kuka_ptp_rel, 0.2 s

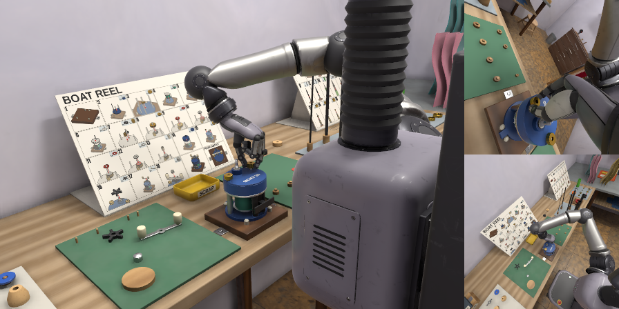R joints 126 37 57 97 -48 -113 -156, 400 -163 110, -1 1 -100, -90 -43 0, 6, tips 13 26 104, 13 51 106, 5 38 52, -9 36 47. Torso joints 597. Base. Camera -158 409 429, 69 -64 -35, -69 -72 -5

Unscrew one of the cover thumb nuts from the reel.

GRIP(0.0)
SET_thumb({thumb_x 1.0, thumb_y -8.4, thumb_z 2.3})
SET_index({index_x -1.4, index_y 10.1, index_z 3.1})
